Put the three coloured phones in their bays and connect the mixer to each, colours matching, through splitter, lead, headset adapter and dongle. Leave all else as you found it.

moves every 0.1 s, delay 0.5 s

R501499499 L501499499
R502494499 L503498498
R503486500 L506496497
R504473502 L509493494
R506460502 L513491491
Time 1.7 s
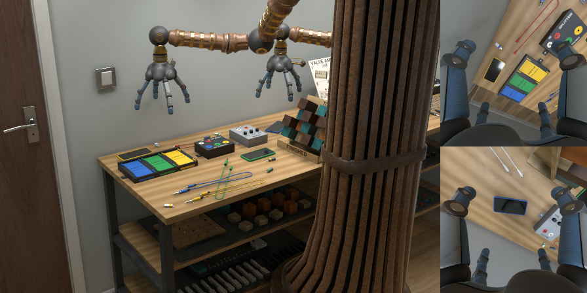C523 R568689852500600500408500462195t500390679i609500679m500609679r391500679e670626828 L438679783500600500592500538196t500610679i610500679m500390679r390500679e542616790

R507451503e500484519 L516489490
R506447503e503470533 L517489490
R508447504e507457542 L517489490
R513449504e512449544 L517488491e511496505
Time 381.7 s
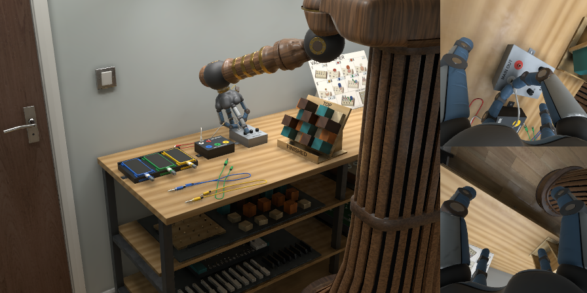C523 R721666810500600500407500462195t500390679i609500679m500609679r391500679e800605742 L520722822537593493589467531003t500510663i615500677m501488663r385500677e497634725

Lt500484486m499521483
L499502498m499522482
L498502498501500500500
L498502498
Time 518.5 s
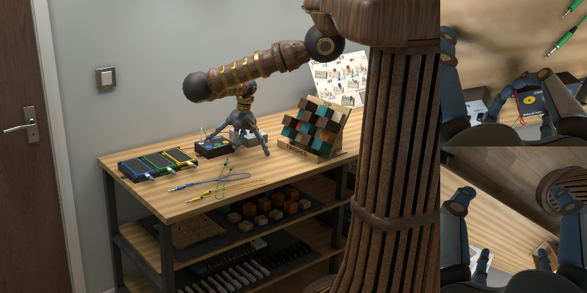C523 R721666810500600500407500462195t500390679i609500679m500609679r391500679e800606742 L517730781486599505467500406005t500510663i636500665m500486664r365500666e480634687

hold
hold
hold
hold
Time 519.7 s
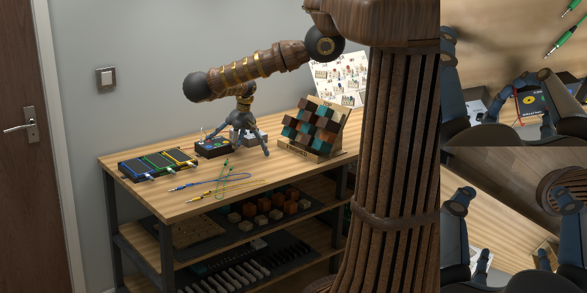C523 R721666810500600500407500462195t500390679i609500679m500609679r391500679e800606742 L516730781486599505467500405005t500511664i636500665m502486664r365500666e480634687

L495500500
hold
hold
hold
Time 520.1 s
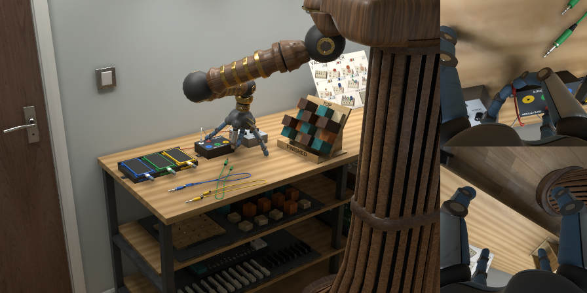C523 R722666810500600500407500462195t500390679i609500679m500609679r391500679e800606742 L516730781486599505467500405005t500511663i636500665m503487663r365500666e480634688

hold
hold
hold
hold
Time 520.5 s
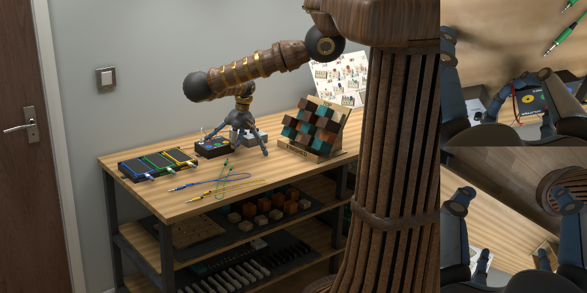C523 R721666810500600500407500462195t500390679i609500679m500609679r391500679e800606742 L515730782486599505467500405006t500511663i636500665m503486664r365500666e480634688

hold
hold
hold
hold
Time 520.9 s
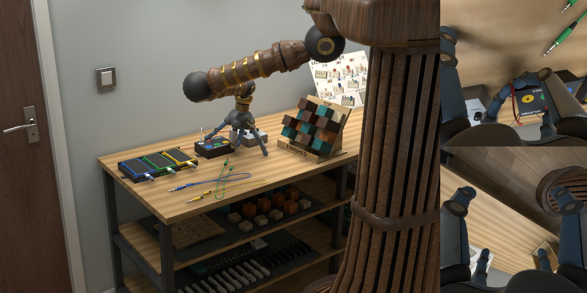C523 R721666810500600500407500462195t500390679i609500679m500609679r391500679e800606742 L515730782486599505467500405006t500511663i636500665m503486664r365500666e480634688

L496500499
L495500500
hold
hold
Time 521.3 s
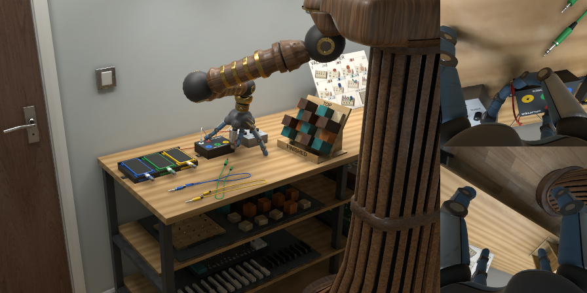C523 R721666810500600500407500462195t500390679i609500679m500609679r391500679e800606742 L515730782486599505467500405006t500511663i636500665m503486664r365500666e480634688

hold
hold
hold
L498500498t500496498m495511492
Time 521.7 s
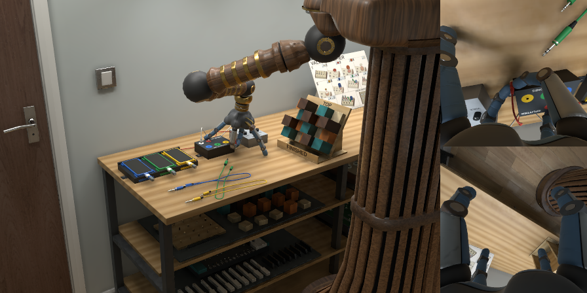C523 R721666810500600500407500462195t500390679i609500679m500609679r391500679e800606742 L515730782485599505467500405006t500511662i636500665m503485664r365500666e480634688

L499500498t500491494i497500503m495519485r497500497e499497502
Lt500486489i494500504m496525479r499500500
Lt501485488i492500505r502500502
Li492500505r504500503
Li492500505r506500504
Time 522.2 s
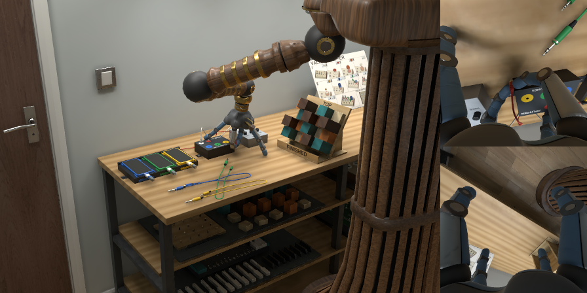C523 R721666810500600500407500462195t500390679i609500679m500609679r391500679e800606742 L514730782486599505467500405006t500511662i636500665m503485664r365500666e480634688

Li492500505
Li491500505m498524479
L501500499i491500505r507500505
L503500499r508500505
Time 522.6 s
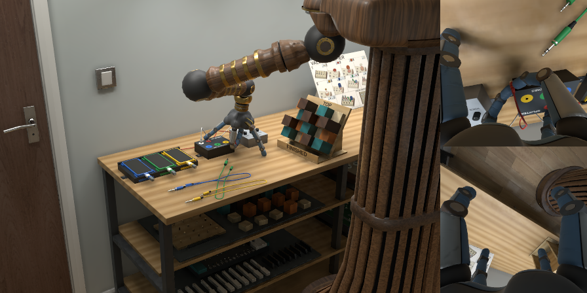C523 R721666810500600500407500462195t500390679i609500679m500609679r391500679e800606742 L514730782486599505467500405004t500510663i631500669m500487663r364500666e480633688

L505499498
L506498497i494500503r504500503
L506496497m501524479r507500504
L505493498
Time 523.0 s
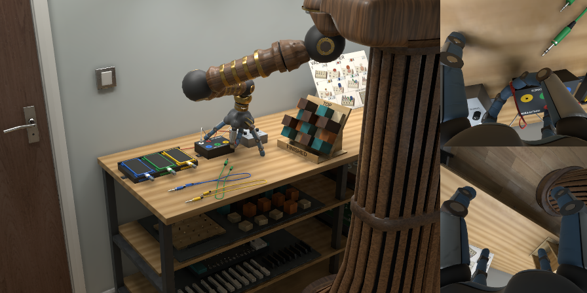C523 R721666810500600500407500462195t500390679i609500679m500609679r391500679e800606742 L514730782486599505467500405004t500510663i626500672m500487663r366500667e480633688

L502493499t501490492i497500501m503519484r502500501
L501496499t500492494i497500501m503516487
Lt500493495m503515489
Lt500494496m502513490
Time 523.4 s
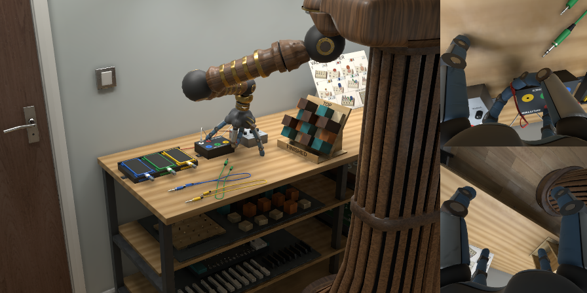C523 R721666810500600500407500462195t500390679i609500679m500609679r391500679e800606742 L516729781486599505468500405003t500510662i619500676m497487663r369500670e480633688

Lm502513490
Li501500500
hold
hold
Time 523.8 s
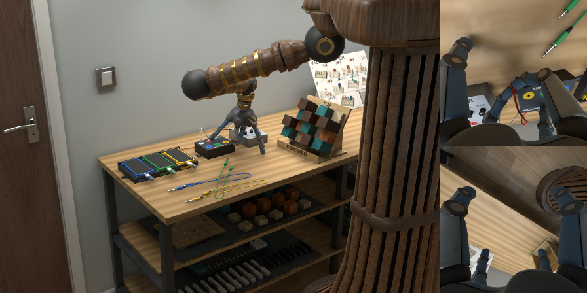C523 R721666810500600500407500462195t500390679i609500679m500609679r391500679e800606742 L517727781486599505468500405003t500510662i615500677m497487663r377500675e480632688

hold
hold
L500495500
L500489503
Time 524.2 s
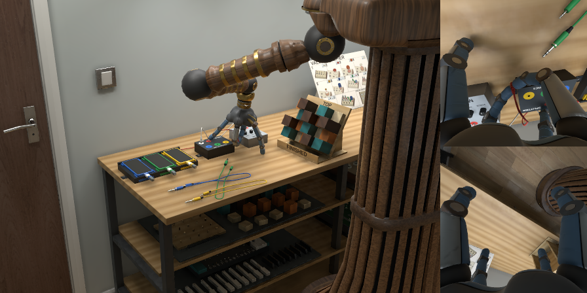C523 R721666810500600500407500462195t500390679i609500679m500609679r391500679e800606742 L517727781486599505468500405004t500510663i614500678m498487663r376500674e480632688

L501482506
L501476510
L499471517
L496469523e500482522
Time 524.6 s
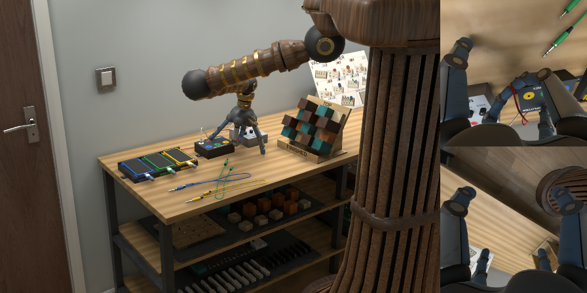C523 R721666810500600500407500462195t500390679i609500679m500609679r391500679e800606742 L517727781486599505468500405004t500510663i615500678m498487663r376500674e480632688

L494468530m503513490e502480528
L492467536e505481532
L495471540498500501500e510483540
L498477543497500502500e515484547
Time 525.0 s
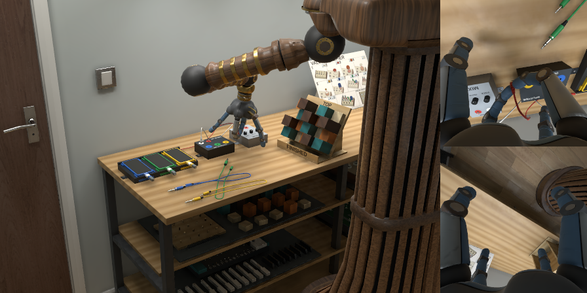C523 R721666810500600500407500462195t500390679i609500679m500609679r391500679e800606742 L518718785486599505467500405004t500510663i615500678m499487663r376500674e479629690

L502485547495500504500i500500499m500514489e523486555
L506490547494499505500t500493494e531489560
L512498541493499505500t500491493m500516487e536492558
L516505532492500506500t500490492m500518486
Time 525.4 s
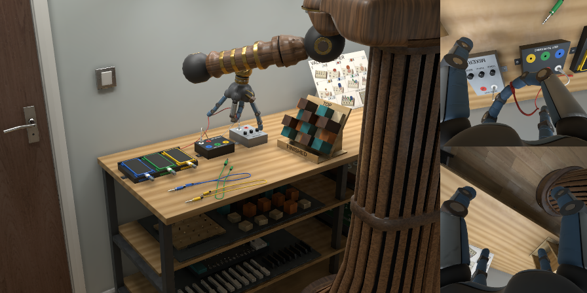C523 R721666810500600500407500462195t500390679i609500679m500609679r391500679e800605742 L515704800486599504468499405004t500510663i615500678m500487663r376500674e480621701

L521513521492501507500t500488491m500520484
L524518511492501507500t500487489m500522481
L520521505493501506500t500486488m500524479
L514520502496500504500t500489491i499500501m500519484
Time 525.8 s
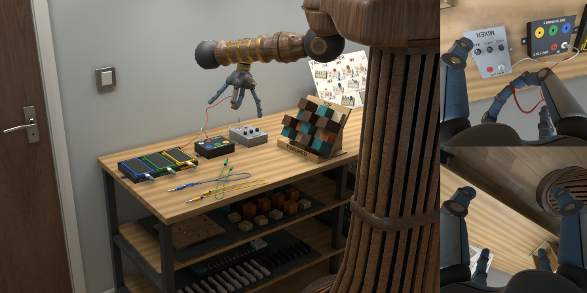C523 R721666811500600500407500462195t500390679i609500679m500609679r391500679e800605742 L517698820481598494469489406004t500510663i615500677m501487663r376500674e490614725

L508518499498500502500t500493494i497500502m499514489r496500498
L502517496t500494496i498500501m499512491e509506506
L499516496i499500500r496500497e506506504
L499514497t500493495i501500499m500513490r497500498
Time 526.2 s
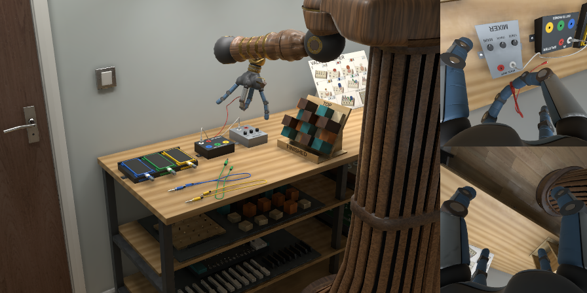C523 R721666811500600500407500462195t500390679i609500679m500609679r391500679e800605742 L526705829472594481470473409004t500510663i615500677m501487663r376500674e507615745

L499513497m500512491r500500499
L498511497i502500500r503500501
L498509498
L498507499r506500503
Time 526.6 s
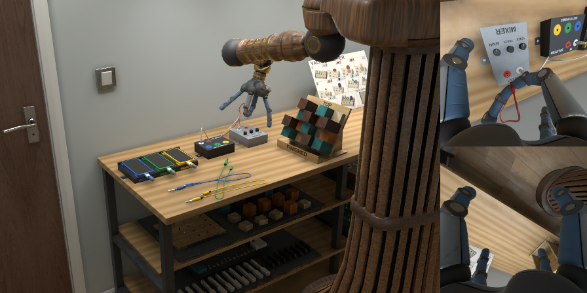C523 R721666810500600500407500462195t500390679i609500679m500609679r391500679e800605742 L529713829470593478471469410004t500511663i613500678m500487663r374500673e514619750

L498504499r507500503
L498502498
Lr505500502
hold
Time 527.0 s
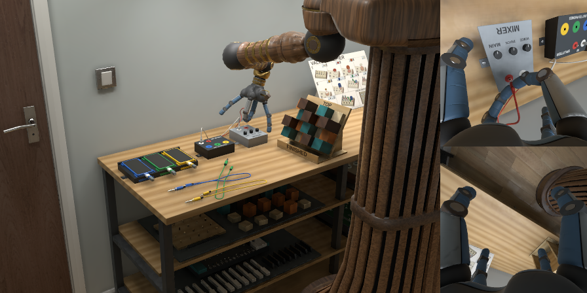C523 R721666810500600500407500462195t500390679i609500679m500609679r391500679e800605742 L529719828470593478470469410004t500511663i615500677m500487663r375500673e515622749

L500499499500500501500
hold
hold
hold
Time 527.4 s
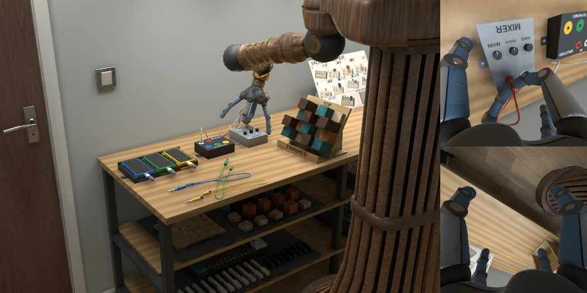C523 R721666811500600500407500462195t500390679i609500679m500609679r391500679e800605742 L528721828470593478470469410004t500511663i615500678m500487663r382500676e515623749

L498501499500500499500
L498502500
L499503500
L500502499
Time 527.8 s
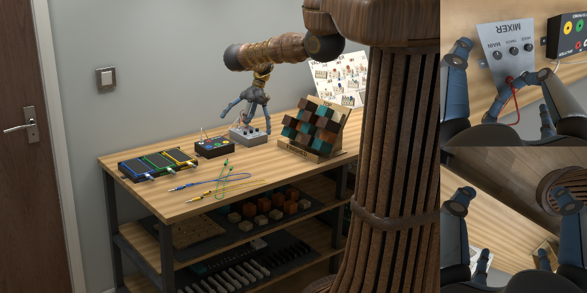C523 R721666811500600500407500462195t500390679i609500679m500609679r391500679e800605742 L528721828469593478471469410004t500511663i615500678m500487663r384500676e516623749

L500502498
L500502498
hold
Lt500492494m500514489
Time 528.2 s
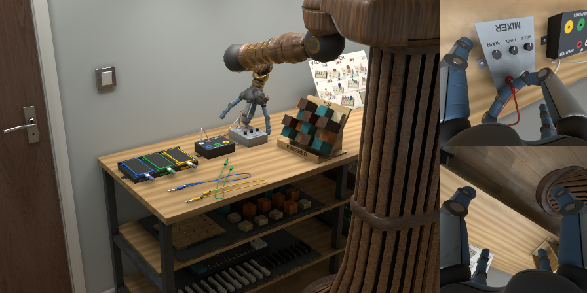C523 R721666810500600500407500462195t500390679i609500679m500609679r391500679e800605742 L528722828470593478470469410004t500511663i615500678m500487663r384500677e516624749

L499501499t500490492m500516487
Lt500489491m500518485
Lt500487490m500520483
Lt500486489m500522481
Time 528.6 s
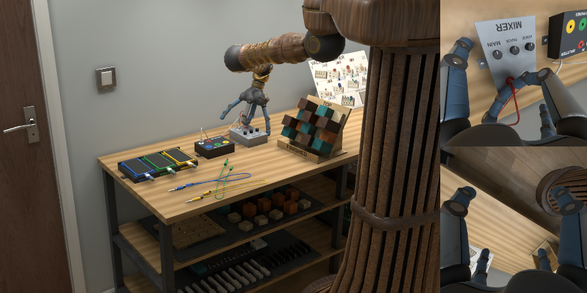C523 R721666810500600500407500462195t500390679i609500679m500609679r391500679e800605742 L528722828470593478470469410004t500511663i615500678m500487663r384500677e516624749

Lt500485488m500523480
hold
hold
L500501499
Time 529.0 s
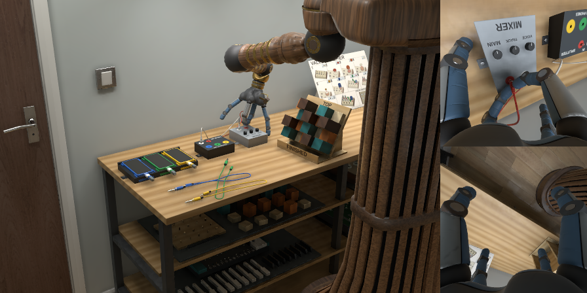C523 R721666810500600500407500462195t500390679i609500679m500609679r391500679e800605742 L528722828470593478470469410004t500510663i615500678m500487663r384500677e516625750

L500501500500500499500
L501501501
L501501502501500500500
L500501500505500499500
L500500499509500497500
L500501498510500496500
L499501498510500497500e482501484
L500501498510500497500
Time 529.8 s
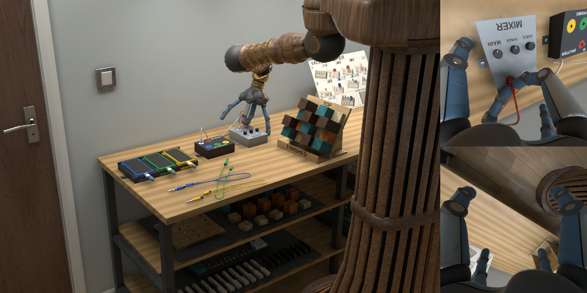C523 R721666810500600500407500462195t500390679i609500679m500609679r391500679e800605742 L528723829471593478470469410004t500510663i615500678m500487663r384500677e517625750

L500501498510500496500
L499501497510500496500
L499502497510500497500
L499502497506500498500
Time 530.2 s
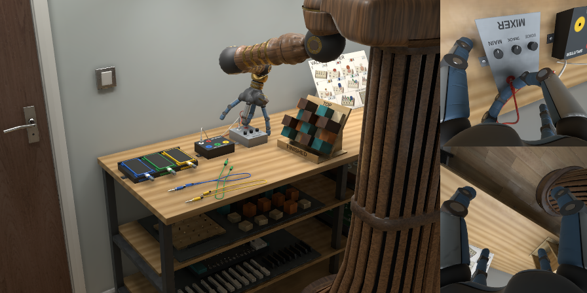C523 R721666810500600500407500462195t500390679i609500679m500609679r391500679e800605742 L528723829473596487470479407004t500511663i615500678m500487662r384500677e510625744

hold
hold
hold
hold
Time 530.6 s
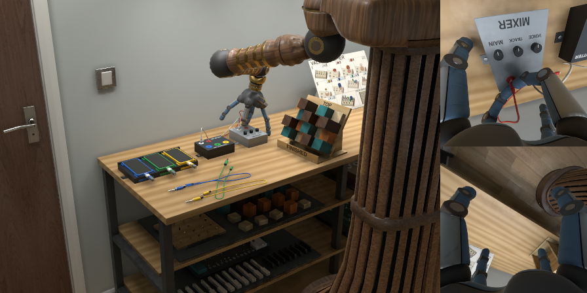C523 R721666810500600500407500462195t500390679i609500679m500609679r391500679e800606742 L528723828478597502469495405004t500510663i615500678m500487663r384500677e502626735

hold
hold
L500503498t500479480i502500499m500531469r499500500
L500505498t500476476i501500499m500535462
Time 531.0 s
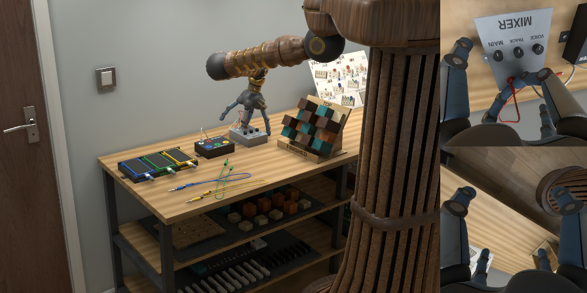C523 R722666810500600500407500462195t500390679i609500679m500609679r391500679e800606742 L528723828479598507469500405004t500510663i615500678m500487663r384500677e499628732

L500506498m500536461r501500500
L499507499t500476476m502536461
L498508499t500476477
L498509499
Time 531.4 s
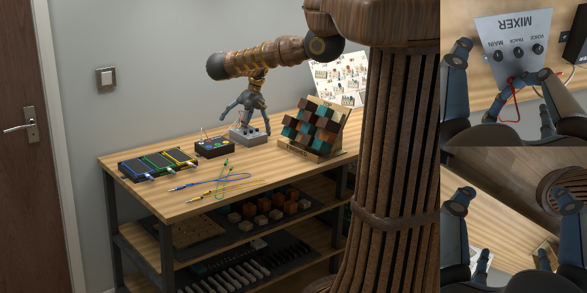C523 R721666810500600500407500462195t500390679i609500679m500609679r391500679e800606742 L528723828480598507469500405004t500510663i615500678m500487663r384500677e499628732

hold
hold
hold
hold
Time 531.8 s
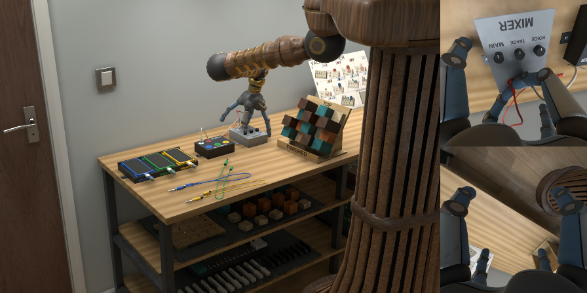C523 R722666810500600500407500462195t500390679i609500679m500609679r391500679e800606742 L528725828480598507469500405003t500510662i616500677m497487662r385500677e500628732

hold
hold
L498503499t500487489m502521483
L498500499t500499500m500501500
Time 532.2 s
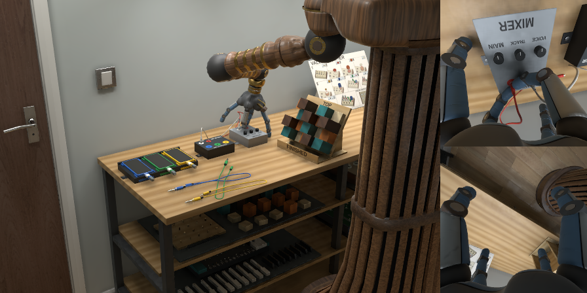C523 R722666810500600500407500462195t500390679i609500679m500609679r391500679e800606743 L528725828480598507469500405003t500510662i616500677m497487662r385500677e500629732

Lt500501500m500499500
Lt500502500
L499499499t500502500m500498500
Lt500503500i502500499m500498500r498500499
Lt500510500i513500493m502491500r487500493
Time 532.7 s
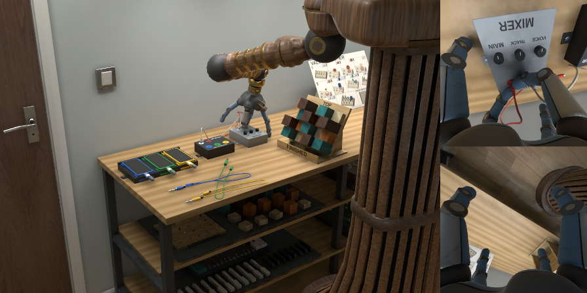C523 R721666810500600500407500462195t500390679i609500679m500609679r391500679e800606743 L528725828480598507469500405003t500510662i616500677m497487662r385500677e500629732

Li517500491m502493500r483500491
Li517500490m502495500r479500487
Lt500502501i515500490
Li513500490m501500500r489500492
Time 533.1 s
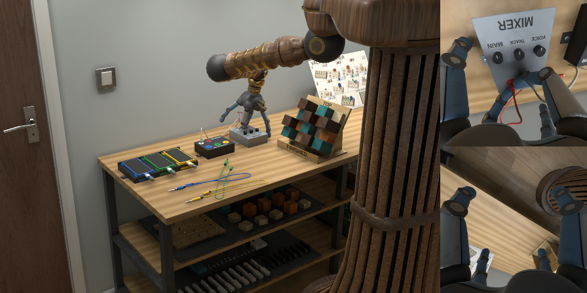C523 R721666811500600500407500462195t500390679i609500679m500609679r391500679e800606742 L528725828480598507469500405008t500512662i616500677m497485663r385500677e500629732

L500498499m501500500r493500495
L500495499i506500495r495500496
L499488499r496500497e499492502
L499481499e497488502
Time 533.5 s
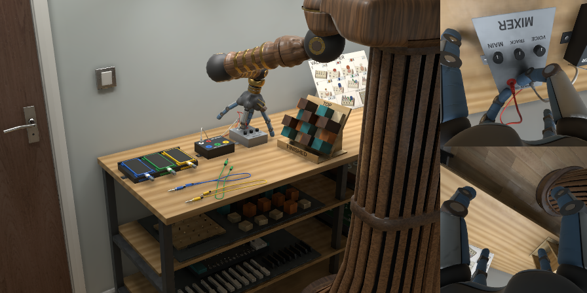C523 R721666810500600500407500462195t500390679i609500679m500609679r391500679e800606742 L528725828480598507469500405024t500522662i634500667m499478663r366500666e500629732

L499472499e496486502
L498465500e495483502
L496464500499503499500e494481500
L493467499499508498500e493482499
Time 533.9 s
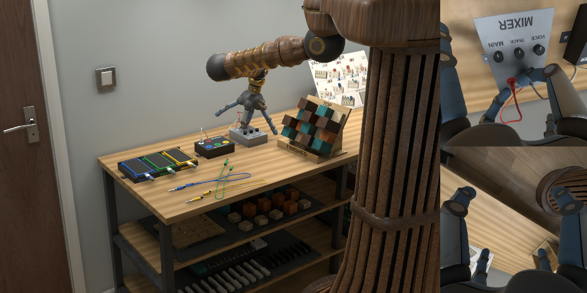C523 R721666811500600500407500462195t500390679i609500679m500609679r391500679e800606742 L528723828480598507469500405024t500522663i646500658m500478663r357500659e499628732

L488474498498516498500
L483481497497523497500
L480486497497528496500
L478488496497530496500
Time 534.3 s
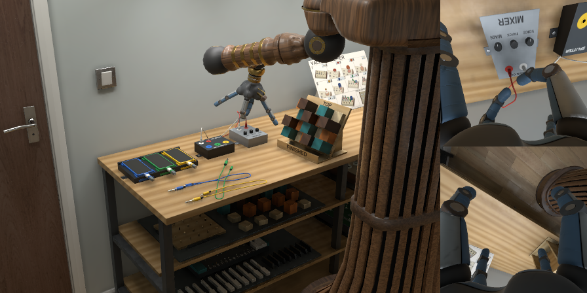C523 R721666810500600500407500462195t500390679i609500679m500609679r391500679e800605742 L527710829480598507468500405024t500522663i646500657m500478663r354500658e497622731

L479491496497531496500e492491491
L479492496497531496500e494491494
L480495495497531498500e496494496
L481498496497532499500r496499496e498497498
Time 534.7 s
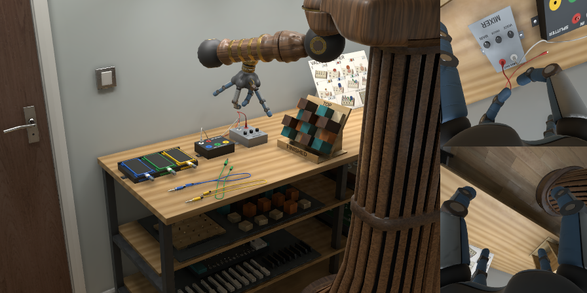C523 R721666810500600500407500462195t500390679i609500679m500609679r391500679e800605742 L522700828486599508443499418024t500522663i646500657m500478663r354500658e492614728

L482501497497532499500e500498501
L481502497497532500500r493500494
L482502496497532501500r496500497
L484502494497531500500
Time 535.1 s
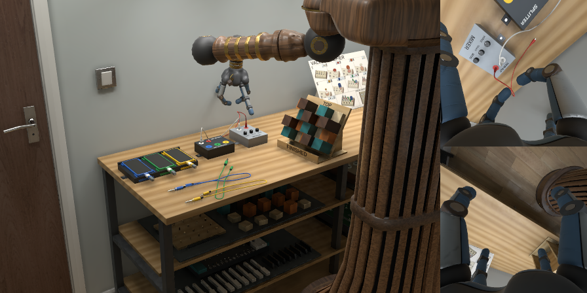C523 R721666810500600500407500462195t500390679i609500679m500609679r391500679e800605742 L513696827495600508411499454024t500522663i646500657m500478663r359501662e487610722

L483503494497531500500r502500501e502498504
L482506494498530501500r502500501e501499502
L483513494499526501500e501504500
L484521492499521500500
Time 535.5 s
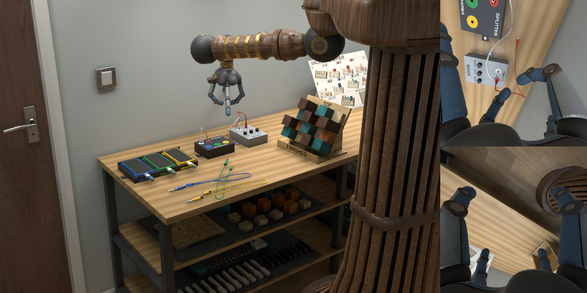C523 R721666811500600500407500462195t500390679i609500679m500609679r391500679e800605742 L505697826499600505400499502024t500522663i646500657m500478663r353500656e486609721

L486525492499516500500
L489527493500510500500
L494525495501505501500
L498522497
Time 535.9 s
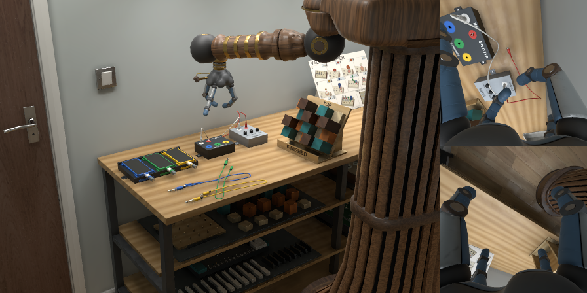C523 R721666810500600500407500462195t500390679i609500679m500609679r391500679e800606742 L498699824500600501412500547024t500522663i646500657m500478663r355500658e486608721

L499521498e506511506
L499520498500500500500e506509506
L499519498
L499517498
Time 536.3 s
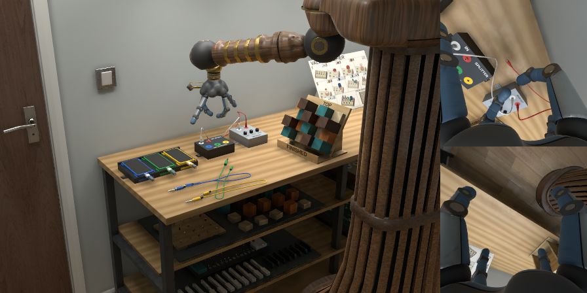C523 R721666811500600500407500462195t500390679i609500679m500609679r391500679e800606742 L492711821501600500424501565024t500522663i646500657m500478663r354500657e486614720

L499512499
L500508498
L500504498
hold
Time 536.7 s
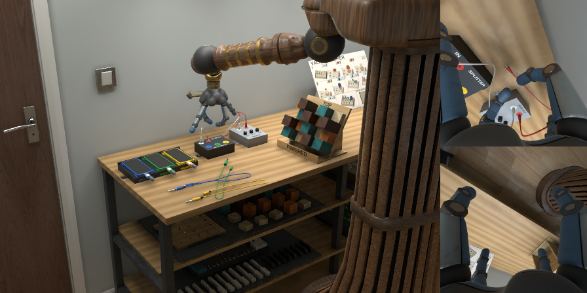C523 R721666810500600500407500462195t500390679i609500679m500609679r391500679e800606742 L492720821500600500425501566024t500522663i646500657m500478663r354500657e488618720

hold
hold
hold
L498503496500498500500
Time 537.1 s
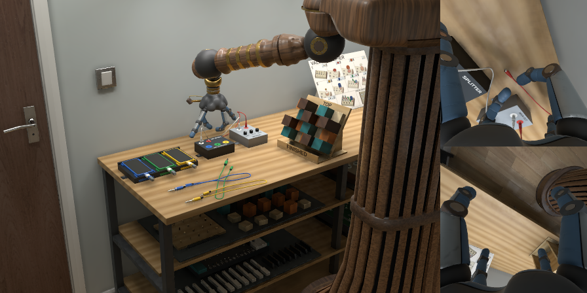C523 R721666810500600500407500462195t500390679i609500679m500609679r391500679e800606742 L491726820500600500425500566024t500522663i646500657m500478663r354500657e490622721

L496506493501496500500
L494509491501495500500
L493511491500494500500
L496513493500496500500
L499514497
L500513498e505505506
L500511499
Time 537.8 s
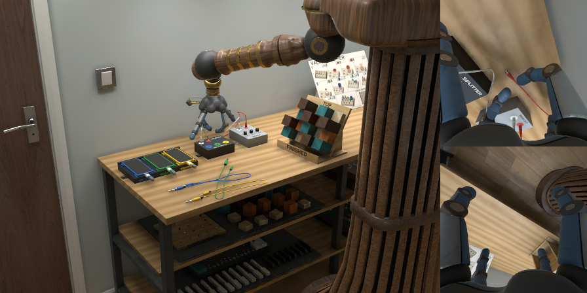C523 R721666811500600500407500462195t500390679i609500679m500609679r391500679e800606742 L491727819500600500423500563024t500522663i646500657m500478663r354500657e489623720

L499507499
hold
L500501499
hold
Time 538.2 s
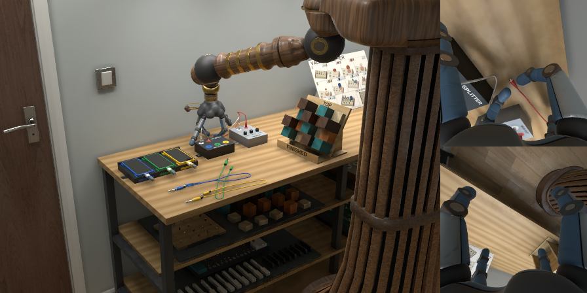C523 R721666810500600500407500462195t500390679i609500679m500609679r391500679e800606742 L489733817500600500419500559024t500522663i646500657m500478663r354500657e490627718

hold
hold
hold
L500501498
